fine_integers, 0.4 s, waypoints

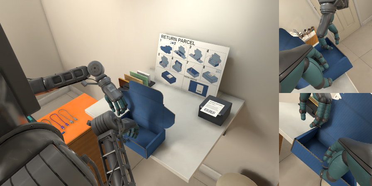R 389 12 879, 4 1 -100, 98 18 4, 24, tips 15 29 123, 21 68 125, 4 70 125, -13 70 122. L 459 147 911, -1 -12 -99, 5 99 -12, 28, tips 15 -25 124, 20 -68 126, 4 -68 125, -13 -69 121. Base. Camera 30 -448 1525, 58 57 -58, 66 -74 -8
38942,1228,87870,19924,23980,512,2439,1547,2933,12288,2114,6772,12484,429,6972,12475,-1255,6967,12165,45890,14749,91078,-784,-31293,1933,2834,1499,-2493,12415,2048,-6811,12572,409,-6844,12506,-1250,-6907,12111,0,0,0

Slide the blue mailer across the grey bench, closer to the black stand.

38830,1355,86736,19940,23968,542,1734,1493,3143,12474,2113,6151,12552,431,6248,12552,-1255,6091,12168,46354,21938,93466,2935,-31314,1888,2765,1467,-2508,12413,2046,-6827,12576,454,-6798,12507,-1248,-6911,12107,-1,-3,0
